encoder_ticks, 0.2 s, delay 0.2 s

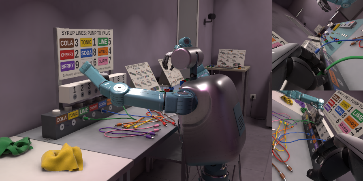R joints 106 74 -30 94 121 -105 -14, 421 -372 289, 9 17 -98, 58 79 19, 25, tips 15 27 125, 24 66 125, 6 67 125. L joints 110 21 -62 48 124 -79 -60, 656 65 196, 8 -42 -90, 1 91 -42, 10, tips 17 -34 124, 25 -59 126, 7 -59 125. Torso joints 150. Base. Camera -337 1628 520, 44 -88 -18, -89 -45 0
3251,2891,1708,3119,3421,857,1888,25,15,27,125,24,66,125,6,67,125,3298,2285,1343,2596,3464,1152,1363,10,17,-34,124,25,-59,126,7,-59,125,150,0,0,2048

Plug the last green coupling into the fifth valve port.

3252,2887,1706,3116,3417,856,1888,25,15,26,124,24,66,125,6,67,125,3298,2275,1344,2562,3457,1154,1344,0,18,-59,113,21,-43,119,6,-45,119,150,0,0,2048
